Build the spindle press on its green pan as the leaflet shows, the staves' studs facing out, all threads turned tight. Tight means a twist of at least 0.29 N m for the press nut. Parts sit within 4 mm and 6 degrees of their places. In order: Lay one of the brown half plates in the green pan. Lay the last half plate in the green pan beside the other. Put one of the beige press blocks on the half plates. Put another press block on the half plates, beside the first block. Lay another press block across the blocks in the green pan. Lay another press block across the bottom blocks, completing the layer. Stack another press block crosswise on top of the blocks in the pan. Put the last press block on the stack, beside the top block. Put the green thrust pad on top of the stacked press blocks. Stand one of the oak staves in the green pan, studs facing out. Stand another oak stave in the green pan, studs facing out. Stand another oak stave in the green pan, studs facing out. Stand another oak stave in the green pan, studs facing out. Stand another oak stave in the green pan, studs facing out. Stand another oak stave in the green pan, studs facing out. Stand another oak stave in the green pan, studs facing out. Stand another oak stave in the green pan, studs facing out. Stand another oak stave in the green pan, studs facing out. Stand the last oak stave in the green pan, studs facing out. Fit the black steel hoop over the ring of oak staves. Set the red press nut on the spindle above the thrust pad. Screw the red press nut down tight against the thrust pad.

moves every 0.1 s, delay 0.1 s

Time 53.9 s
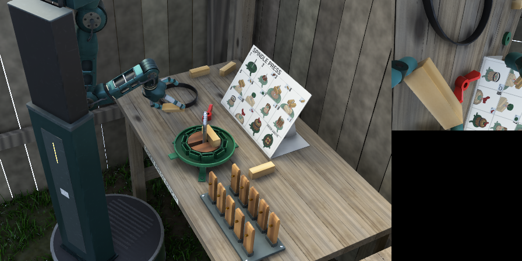C539 R485799673560568542573432505119t500437653i564537653m443533653e403770636

R520483459484476479500
R516483456481476480500
R512484454478475482500
R508486452474474484500
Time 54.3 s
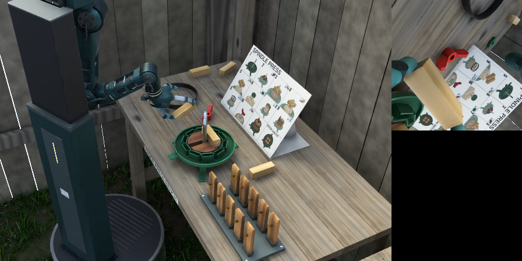C539 R493792655562560550541421544119t500437653i564537653m443533653e404770640

R507489450471473487500
R506492450468472491500
R507497450466469495500
R510501450465467500500
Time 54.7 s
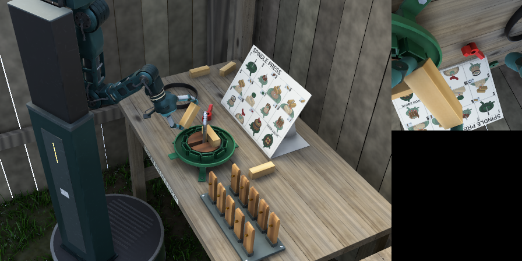C539 R495788635552572546502445583119t500437653i564537653m443533653e410771641

R513504453466465504500
R515505457467464507500
R515505464470464510500
R514504473473465511500
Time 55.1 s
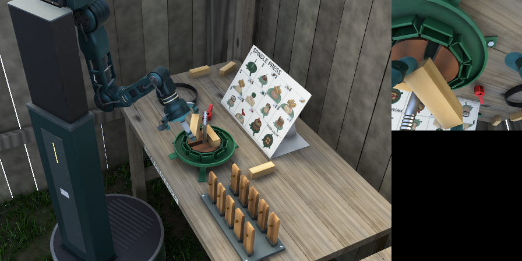C539 R499791615526593527457486589119t500437653i564537653m443533653e424771637

R512504483477468511500
R508504492482472511500
R504506497488480508500
R501508500494489504500
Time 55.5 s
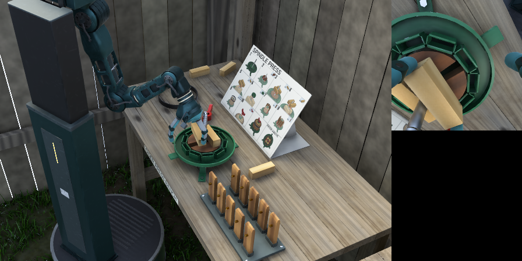C539 R503793608502600503423500563119t500437653i564537653m443533653e434770634

R500506501498495501500
hold
hold
hold
R501500498499498500500
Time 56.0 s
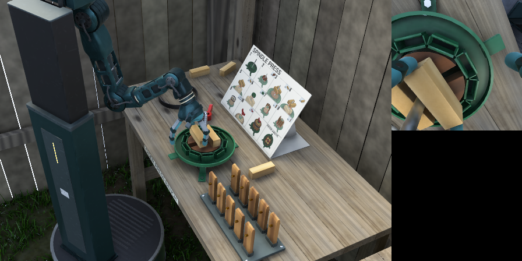C539 R503795608500600500418500558119t500437653i564537653m443533653e433770634

R502500496499496500500
R501502497
R500505499
R500507500500499500500
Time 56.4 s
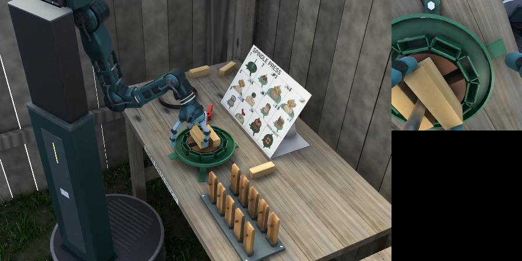C539 R504795607500600499416501555119t500437653i564537653m443533653e434770634

R500507501
R500506501
R500505500
hold
